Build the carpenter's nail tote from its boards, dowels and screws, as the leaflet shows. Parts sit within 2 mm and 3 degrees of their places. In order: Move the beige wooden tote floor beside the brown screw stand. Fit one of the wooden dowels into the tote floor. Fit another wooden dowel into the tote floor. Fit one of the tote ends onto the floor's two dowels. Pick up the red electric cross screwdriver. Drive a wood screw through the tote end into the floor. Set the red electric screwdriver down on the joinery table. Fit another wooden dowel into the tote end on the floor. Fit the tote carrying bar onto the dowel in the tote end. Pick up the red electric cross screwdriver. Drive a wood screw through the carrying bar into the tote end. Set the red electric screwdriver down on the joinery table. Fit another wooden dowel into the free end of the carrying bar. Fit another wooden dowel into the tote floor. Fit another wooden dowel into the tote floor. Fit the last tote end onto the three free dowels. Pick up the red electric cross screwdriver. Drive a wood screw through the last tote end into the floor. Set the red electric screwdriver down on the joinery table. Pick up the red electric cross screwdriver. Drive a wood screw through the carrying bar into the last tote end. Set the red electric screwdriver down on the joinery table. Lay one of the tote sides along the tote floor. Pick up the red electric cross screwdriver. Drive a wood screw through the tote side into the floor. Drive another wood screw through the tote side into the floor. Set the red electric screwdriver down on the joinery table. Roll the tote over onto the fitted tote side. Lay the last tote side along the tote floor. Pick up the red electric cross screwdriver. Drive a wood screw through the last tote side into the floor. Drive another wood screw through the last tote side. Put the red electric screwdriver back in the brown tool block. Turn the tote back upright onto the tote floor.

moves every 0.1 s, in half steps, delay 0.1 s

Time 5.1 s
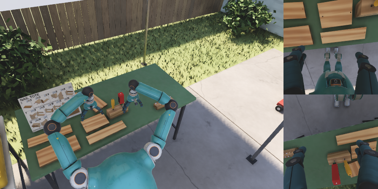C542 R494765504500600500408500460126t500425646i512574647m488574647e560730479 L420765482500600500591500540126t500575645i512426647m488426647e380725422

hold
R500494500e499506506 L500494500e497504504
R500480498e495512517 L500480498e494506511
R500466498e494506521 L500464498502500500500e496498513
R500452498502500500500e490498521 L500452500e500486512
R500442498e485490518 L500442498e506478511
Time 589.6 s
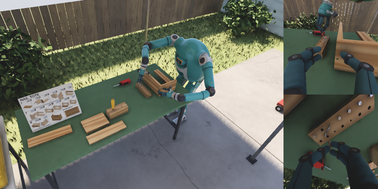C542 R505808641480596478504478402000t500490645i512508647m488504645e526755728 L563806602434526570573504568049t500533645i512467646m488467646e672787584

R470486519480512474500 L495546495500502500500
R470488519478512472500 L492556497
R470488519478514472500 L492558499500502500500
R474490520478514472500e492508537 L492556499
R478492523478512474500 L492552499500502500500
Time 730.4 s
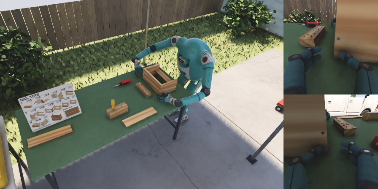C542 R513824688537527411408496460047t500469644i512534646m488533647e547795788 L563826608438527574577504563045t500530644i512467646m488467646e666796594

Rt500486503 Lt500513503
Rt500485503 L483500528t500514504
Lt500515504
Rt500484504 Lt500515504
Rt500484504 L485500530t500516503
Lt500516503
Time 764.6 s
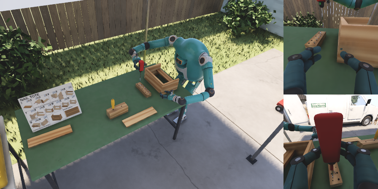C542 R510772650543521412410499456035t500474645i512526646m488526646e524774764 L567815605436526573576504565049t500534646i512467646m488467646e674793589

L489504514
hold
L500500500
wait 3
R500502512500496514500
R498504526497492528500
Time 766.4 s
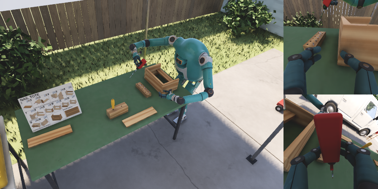C542 R508777668538542418441443443035t500474645i512526646m488526646e525771777 L565816607436526573576504565049t500534646i512467646m488467646e673794590

R496506534498484534500
R496508534498484534500
R497506532498484534500
R497508532498484534500
R497506532499484532500
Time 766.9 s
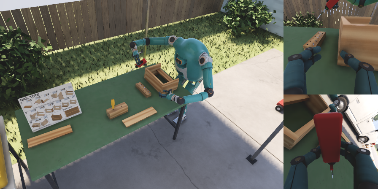C542 R506779677534552422472427438035t500474645i512526646m488526646e527769783 L565816607436526573576504565049t500534646i512467646m488467646e673794590

R496508534501482531500
R496506534501480531500
R497506532501478531500
R497508532501478531500
R497506532501478531500
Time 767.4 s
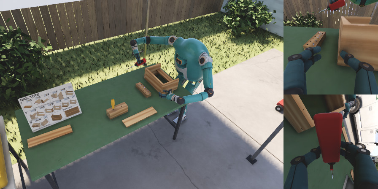C542 R505782686531562428506423437035t500474645i512526646m488526646e528767788 L565816607436526573576504565049t500534646i512467646m488467646e673794590

R497506532501480533500
R497506530501480529500
R499502520501488516500e506488515
R499500506501496506500e503488509
hold
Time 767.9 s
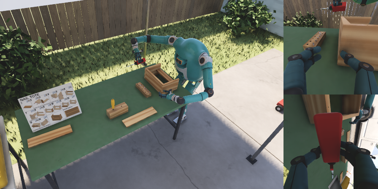C542 R504784693526569432532427439035t500474645i512526646m488526646e529764792 L565816607436526573576504565049t500534646i512467646m488467646e673794590

R500498500
R499498504500498502500
R500500514500490512500
R498504526500482522500
R497508532502476527500
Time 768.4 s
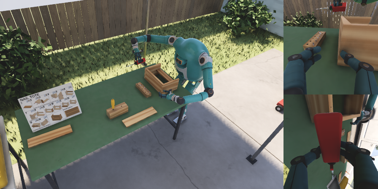C542 R504784694525570433540430441035t500474645i512526646m488526646e530763794 L565816607436526573576504565049t500534646i512467646m488467646e673794590

R497508532504474527500
R497506532504474527500
R497506532504474527500
R496508534504474527500
R496506534504474527500
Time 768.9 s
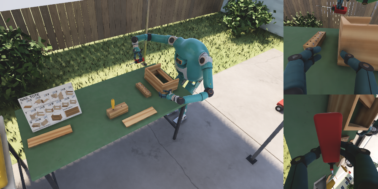C542 R503787703521578441569445453035t500474645i512526646m488526646e532761798 L565816607436526573576504565049t500534646i512467646m488467646e673794590

R497506532504474527500
R497508532506474525500
R497506532506472523500
R497506532506470521500
R497506532506470521500
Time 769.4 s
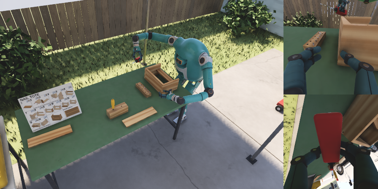C542 R501790712516584448590466472035t500474645i512526646m488526646e534759802 L565816607436526573576504565049t500534646i512467646m488467646e673794590

R497506532506470523500
R497508532506470523500
R497508532506470521500
R497506532506470521500
R497506532508470522500
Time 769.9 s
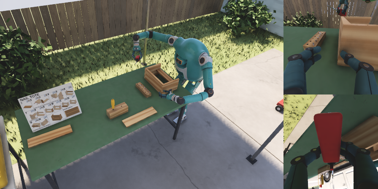C542 R500792721511589457599487498035t500474645i512526646m488526646e537756806 L565816607436526573576504565049t500534646i512467646m488467646e673794590

R497506532509470520500
R499506532509468518500
R499508532509468516500e508482512
R497506532509468516500
R497506532509468518500
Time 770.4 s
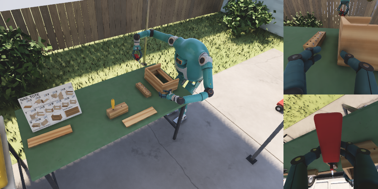C542 R499795730506594466596504527035t500474645i512526646m488526646e539753809 L565816607436526573576504565049t500534646i512467646m488467646e673794590

R497506532509468518500
R497508530509470516500
R497506528508472514500
R499502516505482509500
hold
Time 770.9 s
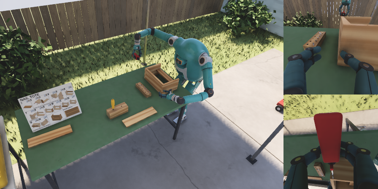C542 R498797738500597474584514553035t500474645i512526646m488526646e543750813 L565816607436526573576504565049t500534646i512467646m488467646e673794590

R500498500
hold
R500500500
R499514494
R499528484
R498540477500502500500
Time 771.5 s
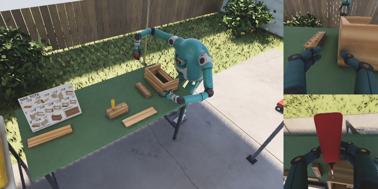C542 R498799737499597474583515553035t500474645i512526646m488526646e542752812 L565816607436526573576504565049t500534646i512467646m488467646e673794590

R498544475
R498546475
R498546475502500502500
R499542480
R499532482500502500500
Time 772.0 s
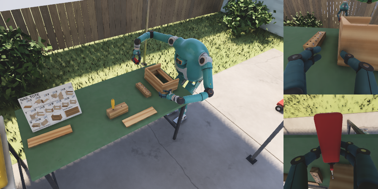C542 R497812730499597475584515553035t500474645i512526646m488526646e539762807 L565816607436526573576504565049t500534646i512467646m488467646e673794590

R500516490
hold
hold
hold
hold
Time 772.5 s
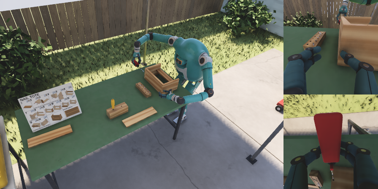C542 R497815729499597475584515552035t500474645i512526646m488526646e538763806 L565816607436526573576504565049t500534646i512467646m488467646e673794590

R503498494
R506496489
R509494485500498500500
R508496487
R508498489
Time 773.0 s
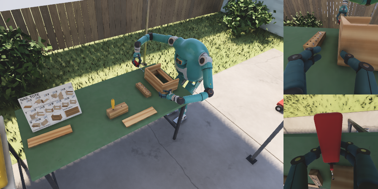C542 R499815726499597475584515553035t500474645i512526646m488526646e537764805 L565816607436526573576504565049t500534646i512467646m488467646e673794590

R506498491
R503498494
R503500496t500538482
R503500496
R503498494
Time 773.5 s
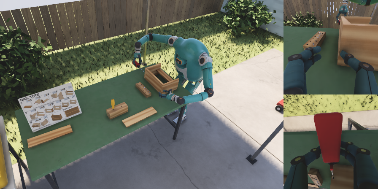C542 R500815724499597475584515553035t500474645i512526646m488526646e537765804 L565816607436526573576504565049t500534646i512467646m488467646e673794590

R505498495
R505498495
hold
hold
hold
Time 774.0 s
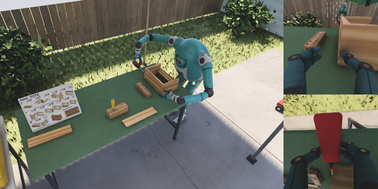C542 R500815723499597475584515553035t500474645i512526646m488526646e537765804 L565816607436526573576504565049t500534646i512467646m488467646e673794590

R503498496 L500500502
R503498492t500539481i500465482m500467486 L499500504
R506498491 L497500506
R506496491 L497500504
R505498493 L497500504t500501500
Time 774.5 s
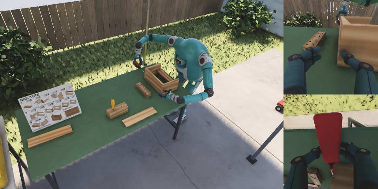C542 R501815721499597475584515553035t500474645i512526646m488526646e536766803 L565816608436526573576504565049t500534645i512467646m488467646e673794590

R503498494 L497500506
R503498494 L495500507e498494500
R503498492 L494500509
R506498491 L494500509
R508500489 L492500511
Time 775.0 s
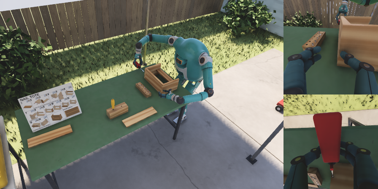C542 R502815721499597475584515553035t500474645i512525646m488526646e536766802 L565816608437526573576504565049t500533645i512467646m488467646e672793589

R508496487 L492500513t500502501
R509496485 L491500515
R509498483t500541477i500468487
Lt500503502
Lt500504502
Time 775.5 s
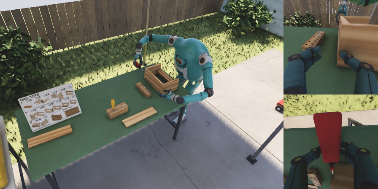C542 R502815720498597476584515553035t500474645i512526646m488526646e536767802 L565816608437526573577504564048t500532644i512467646m488467646e672793589

R511496486
hold
R509496485 Lt500505502
R509496485
hold
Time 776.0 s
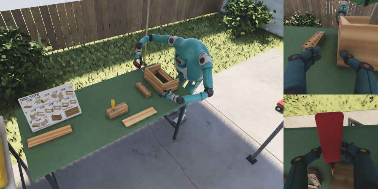C542 R502815720498597476584515553035t500475644i512527647m488527647e535767802 L565816608437526573577504564048t500533645i512467646m488467646e672793589

R509498485 Lt500505502
R509498485 Lt500506502
hold
hold
R511496486 Lt500506502
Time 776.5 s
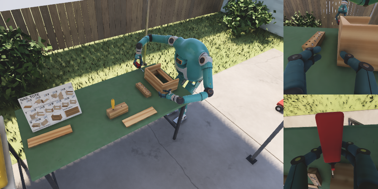C542 R502815720498597476583515553035t500475644i512527647m488527647e535767801 L565816608437526573577504564049t500533645i512467646m488467646e672793589

hold
hold
Lt500507502
hold
hold
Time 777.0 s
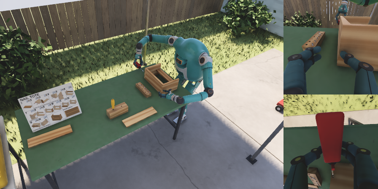C542 R503815720498597476583515553035t500476644i512527647m488528647e535767801 L565816608437526573577504564049t500533646i512467646m488467646e672793589

L491500517
hold
Lt500507501
hold
R508498489498500498500
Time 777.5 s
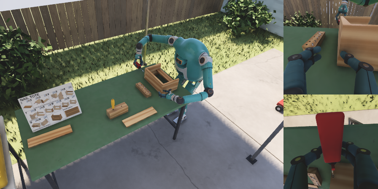C542 R503815719498597476583515553035t500476644i512527647m488528647e535767801 L565816608437526573577504564049t500534646i512467646m488467646e672793589

L491500517t500507501
hold
hold
hold
Lt500507502
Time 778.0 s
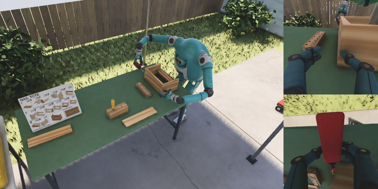C542 R503815719497597476583515553035t500476644i512527647m488528647e535767801 L565816608437526573577504564050t500534645i512467646m488467646e672793589

hold
hold
hold
hold
hold
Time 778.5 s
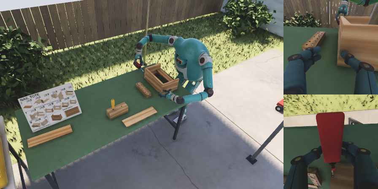C542 R503815719497597476583515553035t500476644i512527647m488528647e535767801 L565816608437526573577504564050t500534645i512467646m488467646e672793589

hold
hold
hold
hold
hold
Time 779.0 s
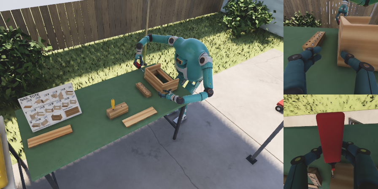C542 R503815719497597476583515553035t500476644i512528647m488528647e535767801 L565816608437526573577504564050t500534645i512467646m488467646e672793589

R508498489
L491500519
R510498490t500538479i500465485 Lt500506501
R512498488496500497500
R512498488 L490500521
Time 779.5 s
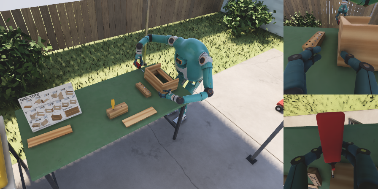C542 R503815719497597476584516553035t500476644i512528647m488528647e536767802 L565816608437526573577504564050t500534645i512467646m488467646e672793589

R513498486497500495500
Lt500506502
L489500518
R513498484
hold
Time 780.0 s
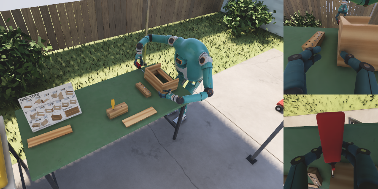C542 R503816719497597475584516552035t500476644i512528647m488528647e536767802 L565816608438526574577504564050t500534645i512467646m488467646e671793589

hold
R511496484
R511496482 Lt500505502
hold
R513498482
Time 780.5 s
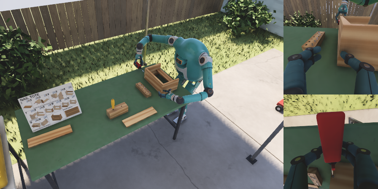C542 R503815719497597475584516552035t500476644i512528647m488528647e535767801 L565816608438526574577504564049t500534645i512467646m488467646e671793589

hold
hold
hold
hold
Lt500505502
